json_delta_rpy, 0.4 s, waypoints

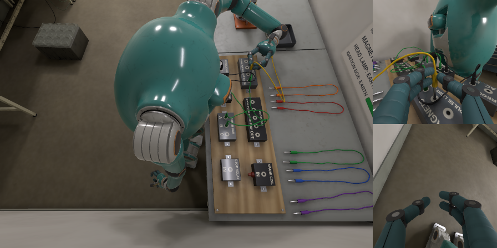R -128 -315 360, -67 7 -74, -38 82 43, 17, tips 0 -18 145, 12 16 146, -12 16 146. L 282 275 891, -41 -91 -4, -91 41 -4, 5, tips 0 12 145, 12 -9 146, -12 -11 146. Base. Camera 161 -339 1580, -14 34 -93, 96 26 -5

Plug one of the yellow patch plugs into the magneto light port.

{"right": {"position": {"x": 0.0, "y": -0.2, "z": 0.0}, "thumb": {"thumb_x": 0.0, "thumb_y": 0.1, "thumb_z": 0.0}, "index": {"index_x": 0.0, "index_y": -0.1, "index_z": 0.5}, "middle": {"middle_x": 0.0, "middle_y": -0.1, "middle_z": 0.5}}, "left": {"position": {"x": -2.3, "y": -4.3, "z": -14.0}, "rotation": {"roll": 0.0, "pitch": 0.0, "yaw": -0.5}, "grip": 0.00, "thumb": {"thumb_x": 0.0, "thumb_y": -12.9, "thumb_z": -5.6}, "index": {"index_x": 0.0, "index_y": 9.7, "index_z": -4.3}, "middle": {"middle_x": 0.0, "middle_y": 11.7, "middle_z": -4.9}}, "base": {"forward": -0.1, "left": 0.2, "turn_left": 0.0}}
